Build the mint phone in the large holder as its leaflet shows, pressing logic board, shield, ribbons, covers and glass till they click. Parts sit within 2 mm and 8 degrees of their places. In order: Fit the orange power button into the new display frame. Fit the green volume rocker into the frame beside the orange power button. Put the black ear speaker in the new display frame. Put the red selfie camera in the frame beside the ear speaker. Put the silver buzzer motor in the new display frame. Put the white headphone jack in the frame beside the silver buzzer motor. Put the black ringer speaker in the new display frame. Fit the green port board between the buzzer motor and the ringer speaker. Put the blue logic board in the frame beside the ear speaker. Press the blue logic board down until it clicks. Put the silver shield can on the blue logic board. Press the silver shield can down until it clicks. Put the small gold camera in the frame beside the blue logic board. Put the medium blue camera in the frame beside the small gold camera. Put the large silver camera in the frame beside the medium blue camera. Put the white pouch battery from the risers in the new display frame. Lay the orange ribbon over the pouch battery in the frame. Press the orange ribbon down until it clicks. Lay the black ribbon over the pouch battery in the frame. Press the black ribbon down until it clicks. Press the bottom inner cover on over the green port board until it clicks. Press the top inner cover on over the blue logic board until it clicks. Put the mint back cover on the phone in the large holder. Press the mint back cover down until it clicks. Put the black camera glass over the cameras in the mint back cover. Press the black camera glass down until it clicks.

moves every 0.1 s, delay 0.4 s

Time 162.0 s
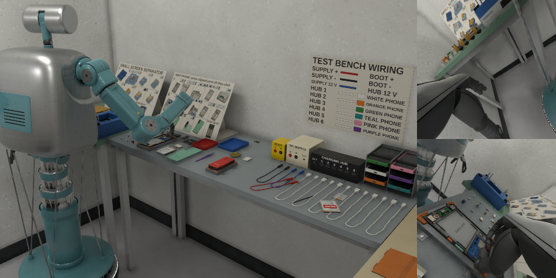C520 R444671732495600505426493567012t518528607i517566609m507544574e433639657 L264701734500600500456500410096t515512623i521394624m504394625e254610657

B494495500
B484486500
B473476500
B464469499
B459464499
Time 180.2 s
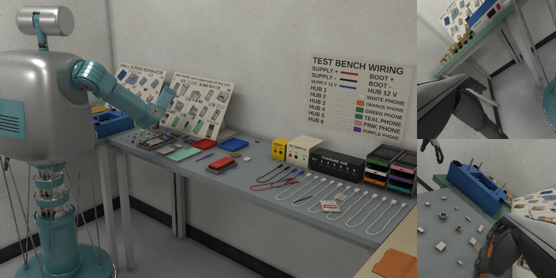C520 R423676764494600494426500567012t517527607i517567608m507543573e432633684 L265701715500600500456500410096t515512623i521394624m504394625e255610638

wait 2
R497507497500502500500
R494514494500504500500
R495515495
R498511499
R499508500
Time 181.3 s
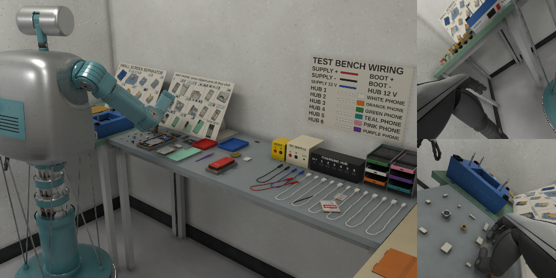C520 R421681762494600494428500569012t517528606i518566608m507543575e430636682 L265701715500600500456500410096t515512623i521394624m504394625e255610638

hold
R500501500
hold
R500502500
R500502500
R500502500
R500500500
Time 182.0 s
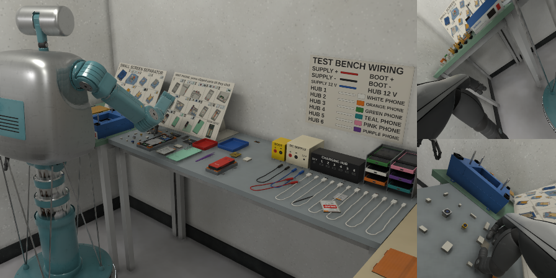C520 R421682762494600494428500569012t517528606i518566608m507543575e430636682 L265701715500600500456500410096t515512623i521394624m504394625e255610638

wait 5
Ri499499501
Rt500505500i500495500
hold
Ri500495500
Ri500495500
Rt500501500i500495500
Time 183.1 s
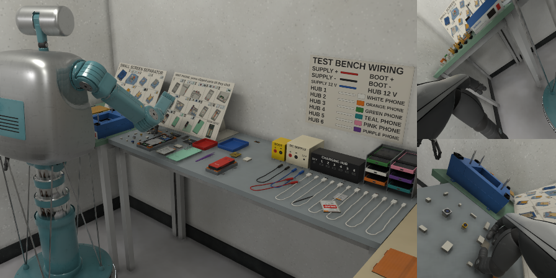C520 R421682762494600494428500569012t517528606i517566608m507543575e430636682 L265701715500600500456500410096t515512623i521394624m504394625e255610638

R500501499t500498499i500499499m500501499
Rt501501498i501498498m500500497
hold
R500501500t501504499i501497499m500500497
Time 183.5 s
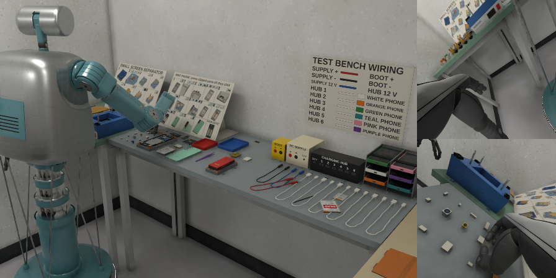C520 R421682762494600494428500569005t517532607i518561608m507543575e430636682 L265701715500600500456500410096t515512623i521394624m504394625e255610638

Rm500500497
Rt500503499i500496499m500500497
Rm500500497
Rm500500497
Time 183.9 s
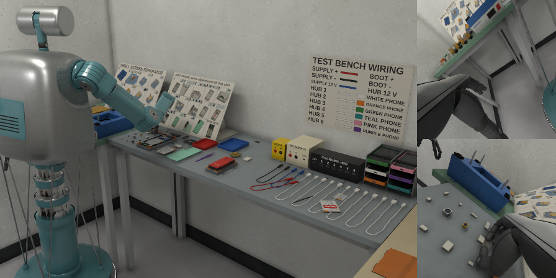C520 R422682762494600494428500569005t518531606i519560607m507543572e430636681 L265701715500600500456500410096t515512623i521394624m504394625e255610638

hold
R500500500m500500497
R500498500
R500496500
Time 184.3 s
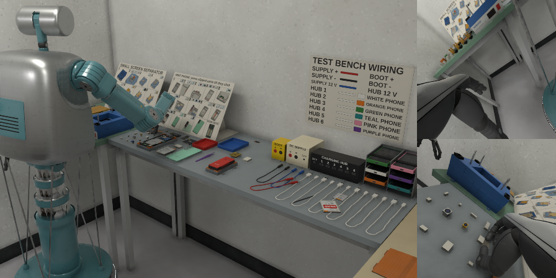C520 R422682762494600494428500569005t518532606i518561608m507543568e430636682 L265701715500600500456500410096t515512623i521394624m504394625e255610638

R500492500
R500487500
R500484500
R500482500
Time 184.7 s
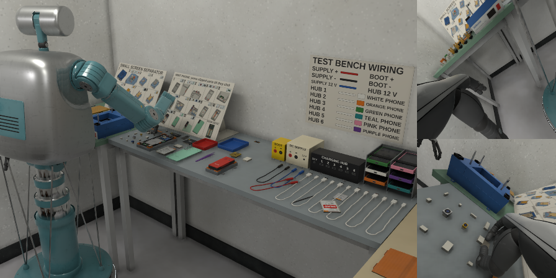C520 R422682762494600494428500569005t518532607i518561608m507543565e430636682 L265701715500600500456500410096t515512623i521394624m504394625e255610638

R500487500
R500494500
hold
hold
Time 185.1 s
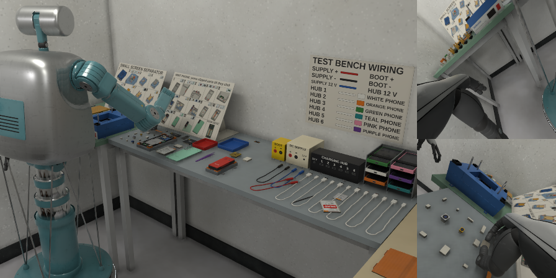C520 R422676762494600494428500569005t518532607i518561608m507543565e431635681 L265701715500600500456500410096t515512623i521394624m504394625e255610638

R500499500
R503496496
R508492490
R517493479
R524496470500499501500
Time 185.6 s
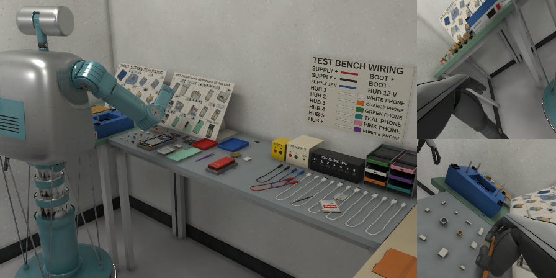C520 R422674762494600494428500569005t518532607i518561608m507543565e432634682 L265701715500600500456500410096t515512623i521394624m504394625e255610638

R528498465500498501500
R528500463
R528501463499499500500
R528501464499499500500
